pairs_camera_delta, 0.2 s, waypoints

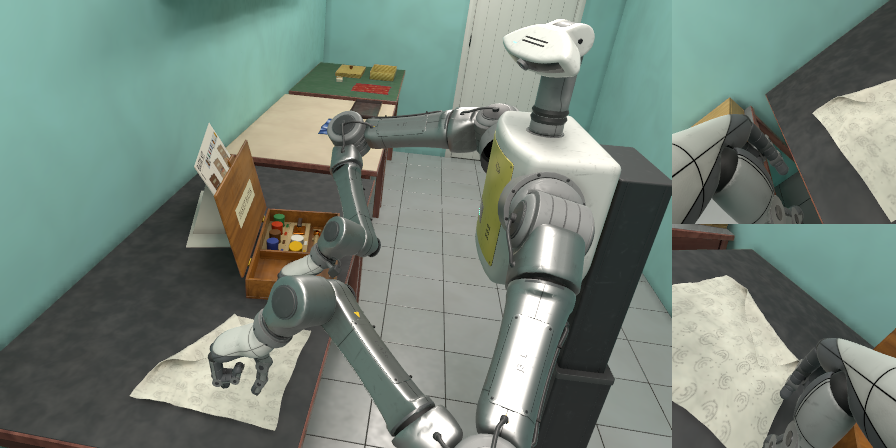R -101 206 1294, -4 89 45, -99 -9 10, 28, tips 13 18 134, 17 78 135, 7 47 79, -11 43 71. L -165 275 909, -4 88 47, 99 12 -13, 24, tips 14 -22 134, 17 -78 135, 7 -47 79, -11 -44 70. Base. Camera 868, 6 -89 -46

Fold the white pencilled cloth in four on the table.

R: position x=+2 y=+8 z=+1 rotation rx=+0.1 ry=+1.6 rz=+2.3 grip=-2 thumb thumb_x=+0 thumb_y=+3 thumb_z=+0 index index_x=+0 index_y=-1 index_z=+0 middle middle_x=+0 middle_y=+0 middle_z=+2 ring ring_x=+0 ring_y=+0 ring_z=+1 | L: position x=+5 y=+21 z=+51 rotation rx=-0.3 ry=+0.3 rz=+0.5 grip=+1 thumb thumb_x=+0 thumb_y=-1 thumb_z=+0 index index_x=+0 index_y=+2 index_z=+0 middle middle_x=+0 middle_y=+0 middle_z=+2 ring ring_x=+0 ring_y=+0 ring_z=+2 | base forward=+0 left=+0 turn_left=+0.0
